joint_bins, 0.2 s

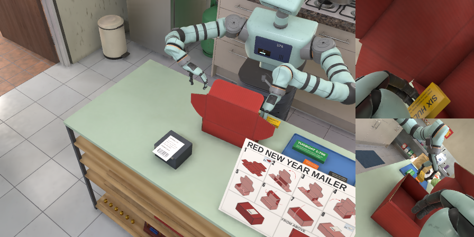R joints 69 68 -28 92 145 -94 -17, 550 -211 152, 3 20 -98, 12 97 20, 60, tips 12 3 104, 18 75 105, 4 76 105. L joints 89 55 -52 110 94 -111 104, 577 119 125, 0 0 -100, -100 2 0, 27, tips 13 -19 104, 18 -58 106, 3 -59 106. Torso joints 143. Base. Camera 1605 275 1102, -61 -34 -71, -50 87 1

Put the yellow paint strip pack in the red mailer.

129 128 128 128 128 128 129 189 128 128 128 128 128 128 128 128 128 143 100 114 116 126 119 150 38 128 128 128 128 128 128 128 128 128 127 128 128 128
